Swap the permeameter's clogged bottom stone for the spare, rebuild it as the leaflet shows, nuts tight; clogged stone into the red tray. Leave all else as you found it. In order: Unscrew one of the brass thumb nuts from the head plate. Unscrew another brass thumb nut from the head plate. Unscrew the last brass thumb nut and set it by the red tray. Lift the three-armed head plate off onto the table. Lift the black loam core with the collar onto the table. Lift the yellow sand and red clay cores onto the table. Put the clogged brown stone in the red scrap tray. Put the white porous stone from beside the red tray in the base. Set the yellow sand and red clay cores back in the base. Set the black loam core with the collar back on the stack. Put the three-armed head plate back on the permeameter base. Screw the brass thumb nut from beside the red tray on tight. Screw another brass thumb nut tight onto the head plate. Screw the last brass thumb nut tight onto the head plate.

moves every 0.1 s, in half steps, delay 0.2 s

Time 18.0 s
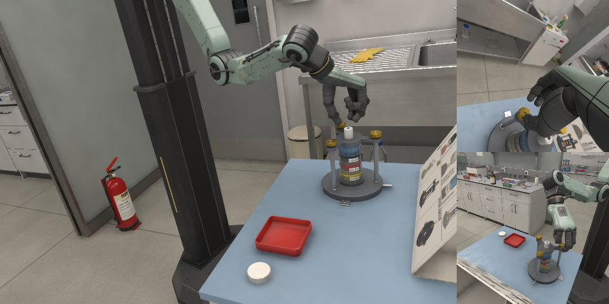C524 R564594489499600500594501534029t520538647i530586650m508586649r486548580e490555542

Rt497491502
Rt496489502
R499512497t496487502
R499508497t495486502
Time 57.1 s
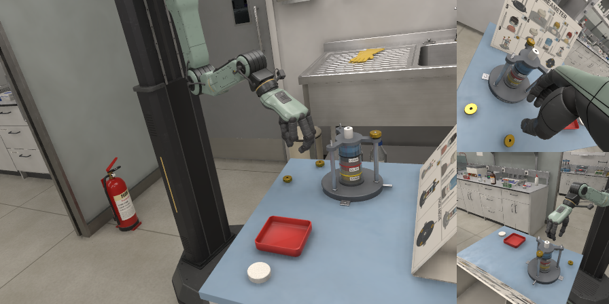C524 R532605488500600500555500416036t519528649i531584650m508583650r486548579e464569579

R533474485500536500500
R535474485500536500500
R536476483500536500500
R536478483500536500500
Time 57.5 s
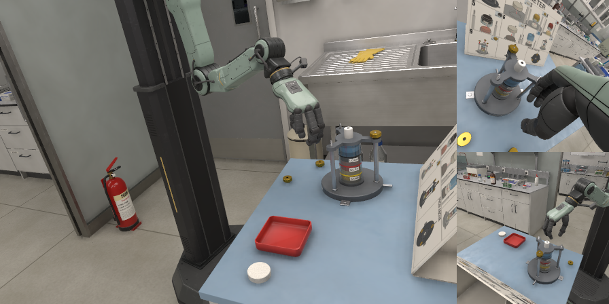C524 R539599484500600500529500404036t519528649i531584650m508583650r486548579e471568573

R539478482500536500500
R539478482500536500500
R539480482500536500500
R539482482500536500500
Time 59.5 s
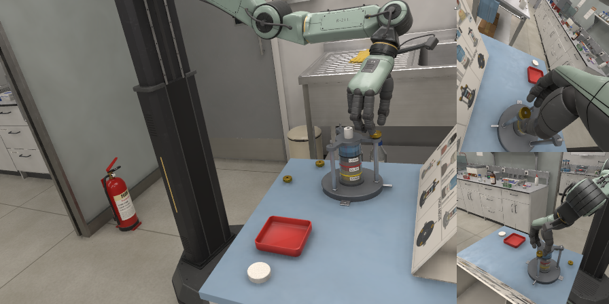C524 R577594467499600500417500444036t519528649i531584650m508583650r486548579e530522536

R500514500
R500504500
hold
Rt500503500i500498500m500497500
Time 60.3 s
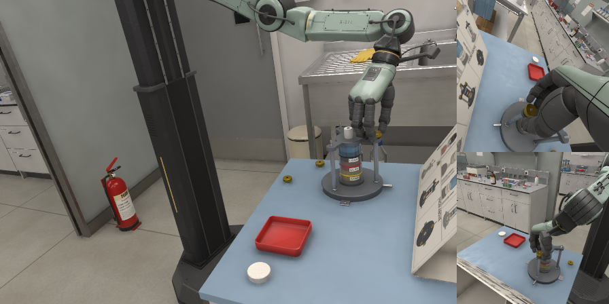C524 R577597467500600500417500444028t520532649i531580650m508579650r486548579e532520535

Rt500504500
Ri500498500m500499500
Rt501518495i499491497m500491496r500500498
Rt503532487i497484494m499484492r500500496
Rt504532487i497483494
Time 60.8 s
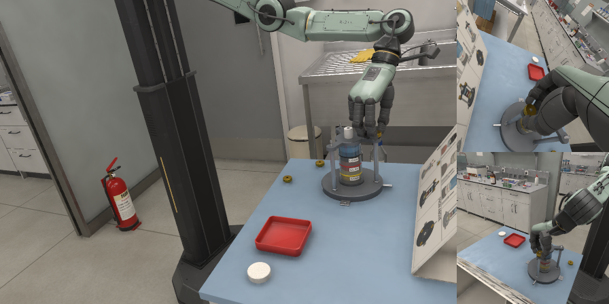C524 R577597467500600500417500444022t520535649i531577650m508576650r486548579e532520535

Rt504528489m499485494r500500496
Rt503523493i498486496m500488496r500500497
Rt503520493i498487496m500490496r500500497
Rt503519494i498489497m500491497r500501497
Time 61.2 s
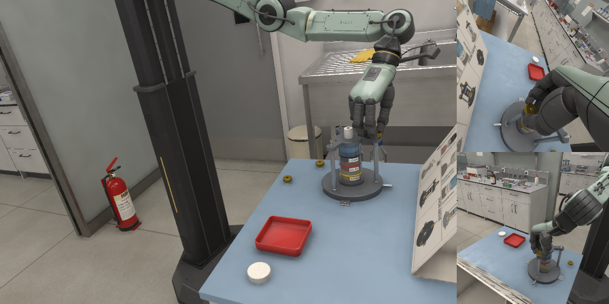C524 R578597467500600500418500443017t519538648i531576650m507574649r486548575e532520535

Rt502512497i499493498m500494498r500501497
R501498498500490500500t501509498i499494499m500496499r500501497
R501500498501476498500t501509498r500501497
R500500500501468498500i499494498
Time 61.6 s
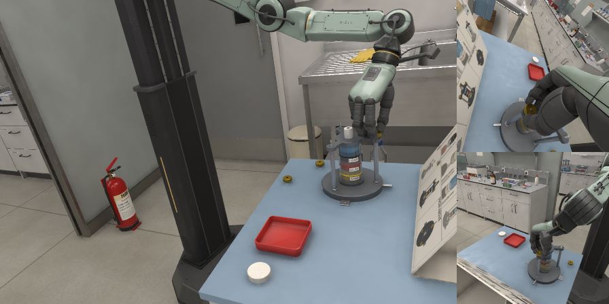C524 R577597467500600500418500443019t519537648i531576650m508574650r486549571e531522536

R500500500500466500500m500495498r500501498
R502500501498466499500m500496498r500502499
R500500500498464499500t500507498i499496499m500497499
R500500500500454500500t501508498i499495499
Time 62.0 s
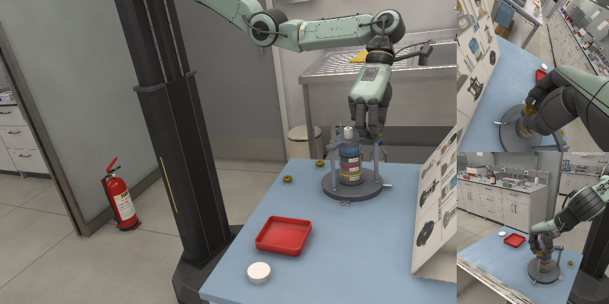C524 R577597467500600501434500425019t520536649i531575650m508574650r486551568e523535541

R500500500500440500500t501509498m500496499
R500500500498432499500t501511497i499493498m500495498
R500500500499430497500t501512497m500494498
R500500500501430498500t501513496i498492497m500494497
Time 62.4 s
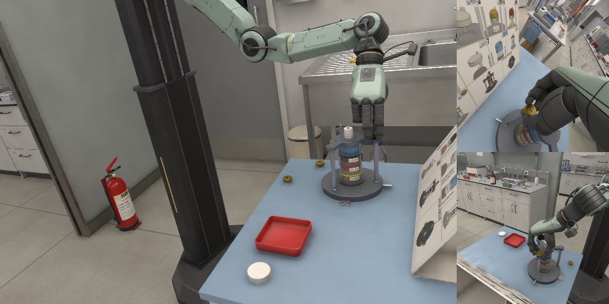C524 R577597467499600500468500405019t520536649i531576650m507574650r486552568e512547547

R500500500500430500500i498493498
R500500500500432500500
R500500500501434498500t500515496i499492498
R500500500501436498500t501518495i499489497m500492497
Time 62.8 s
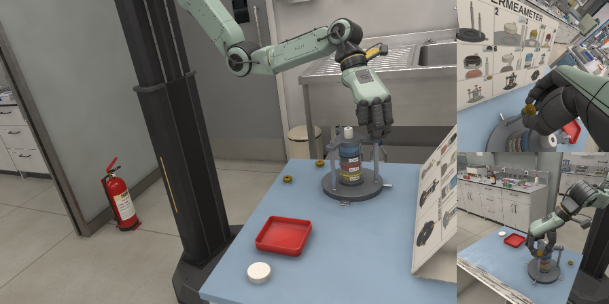C524 R577597466499600500521500402019t520537648i530575650m507574649r486552568e501554550

R500500500501450498500t500510497i499494498m500496498
R500500500500476500500t500501500i499500500m500499500
R501500503500494500500t500499500i499501500m500501500
R501500503t500499500i500501500m500501500
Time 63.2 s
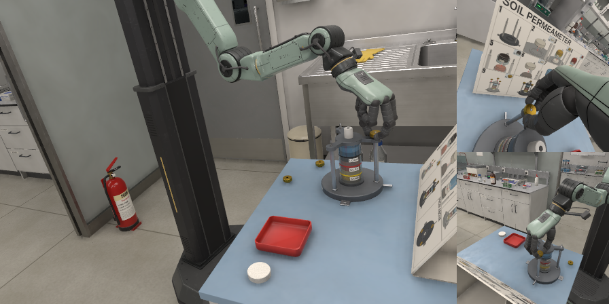C524 R577597466500600500558500418019t520536648i531575650m507574649r486552568e496555548

R499500502i500501500m500501500
Rt501499500i500502500m500501500
Rt501496500i500505500m500504500
R500500500t500492500i500509500m500510500r500498505
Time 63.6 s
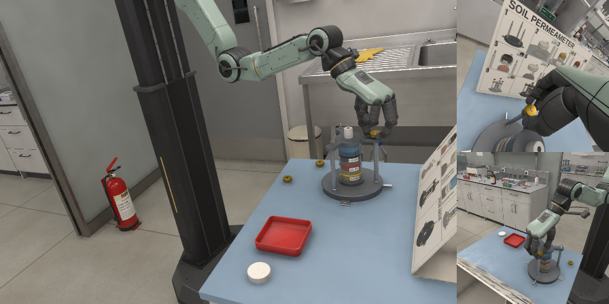C524 R577597466500600500559500419023t520535649i530578650m507576650r486552568e496555548

Ri500507500m501511500r500497508
Rm501506500r500497508
Rr500499506
Rr500499504
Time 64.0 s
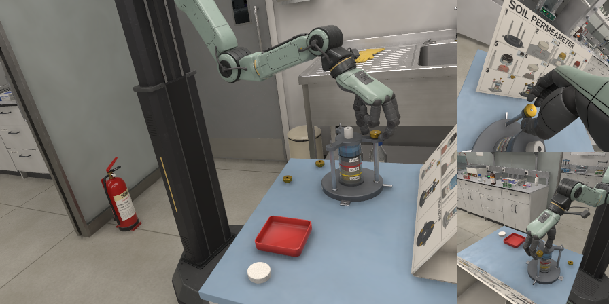C524 R577597467500600500559500419040t520527649i530586650m508587650r486549576e496555548

Rr500500503
hold
Rr500500501
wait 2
R517498500
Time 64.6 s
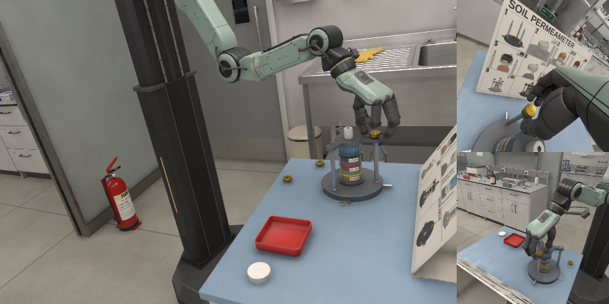C524 R577597466500600500558500419040t520527649i530586650m508586650r486548579e496555548

R530496498
R515496488
R491498479
R481498472t499500500
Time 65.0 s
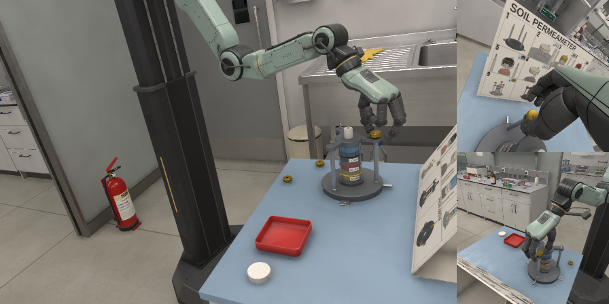C524 R580596465500600500559500419041t521525649i530586650m508586650r486548579e499553546

R484498462
R501500458t496506500
R521500461t497509499
R535498479t501511499
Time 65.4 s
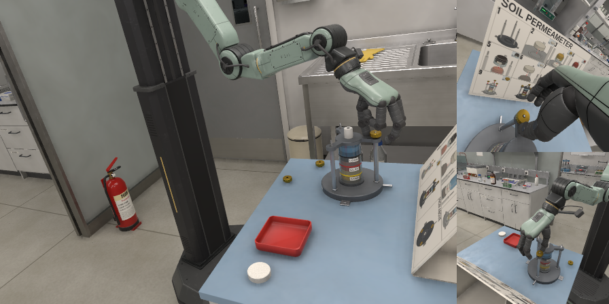C524 R578596458500600500558501419047t516520649i530586650m508586650r486548579e499551542

R540498500t504511499
R535498526t507507500
R523500542t507502500
R499502542t505498501
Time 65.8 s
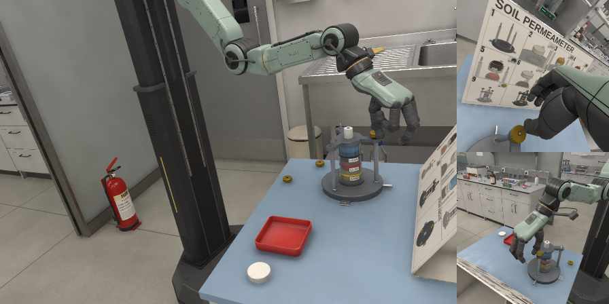C524 R586596459500600500559500419033t518534648i530586650m508586650r486548579e504548540

R478500530t503495501
R468500512t499493501
R463502495t496490501
R465502479t493490501
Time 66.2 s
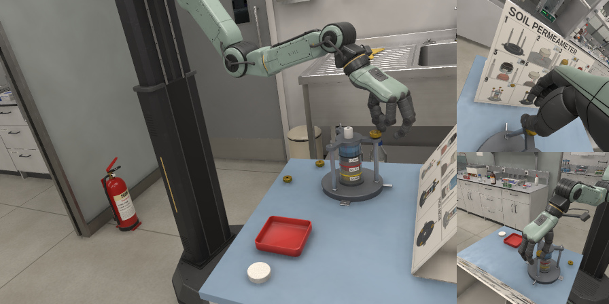C524 R583596464500600500558500419032t527534648i530586650m508586650r486548579e500552545

R470502466t489492501
R491502456t487500499
R516500457t490506499
R536498477t495509499
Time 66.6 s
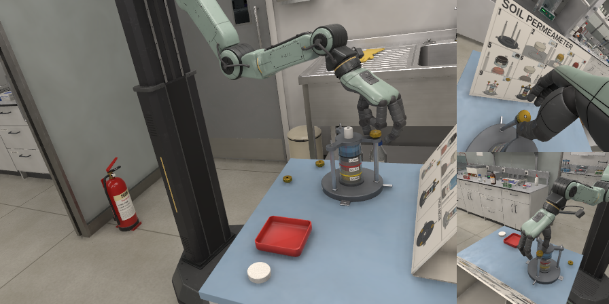C524 R578596459500600500558500419050t519517649i530586650m508586650r486548579e499551543

R542498503t500508499
R533498525t503506500
R522496540t509504500
R507496545t513499502
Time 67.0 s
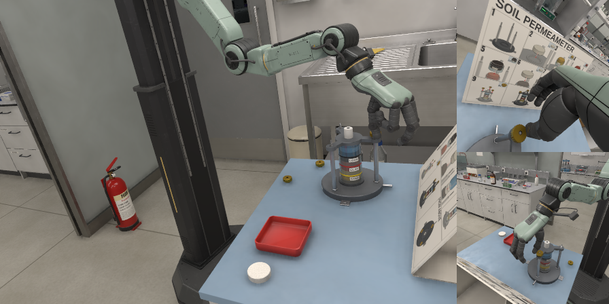C524 R585596458500600500559500419033t507534646i530586650m508586650r486548579e503548540

R485500539500500500500t512491503
R467506520t508487503
R458508499t503483503
R461506479t498485502
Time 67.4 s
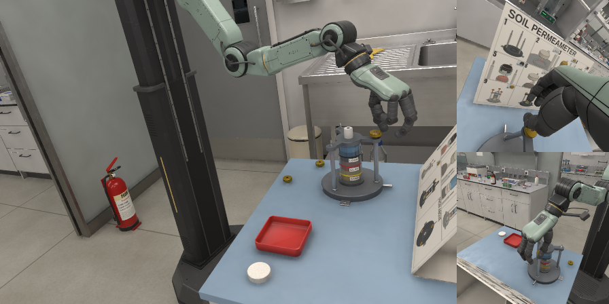C524 R584595464500600499559499419031t526536648i530586650m508586650r486548579e500552545

R472504466t493489501
R494502457t491497500
R517500459t491504499
R532498476t494511499
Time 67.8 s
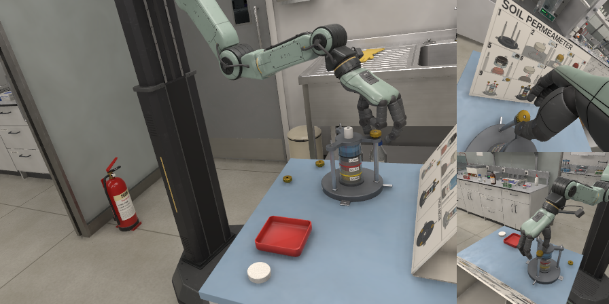C524 R578596458500600500559500419055t521512649i530586650m508586650r486548579e499551543

R540498500t499515499
R539498523t505515499
R528498540t509511500
R511498547t516507501
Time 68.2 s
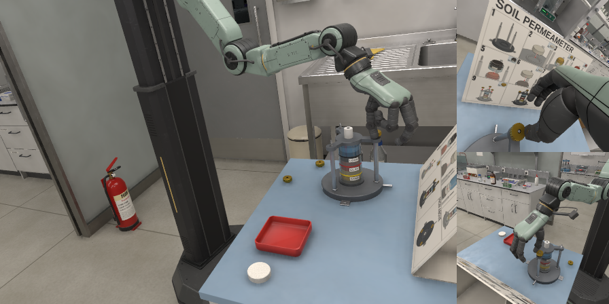C524 R584596457499600500559500420038t505529646i530586650m508586650r486548579e503548540

R494498545t519498503
R473500528t514489504
R459506506t508484504
R461506479t502484503
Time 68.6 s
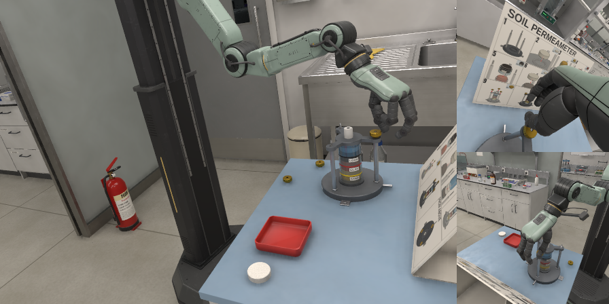C524 R584595464500600499559499420027t525539647i530586650m508586650r486548579e500552545

R471506462t496486502
R491506456t490491501
R513502458t487501500
R531498473t490511499
